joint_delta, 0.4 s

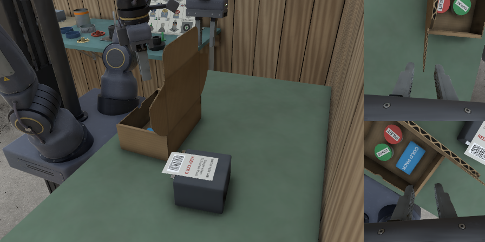R joints -24 7 15 95 -18 88 0, 350 -93 242, 5 3 -100, 64 -77 1, 30. L joints 15 14 44 85 -22 92 -61, 411 161 244, 0 -10 -99, -100 1 0, 30. Torso joints 389. Base. Camera 719 -659 525, -37 76 -54, 91 41 -4

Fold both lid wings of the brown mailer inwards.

R547528488433485544255500 B500500500
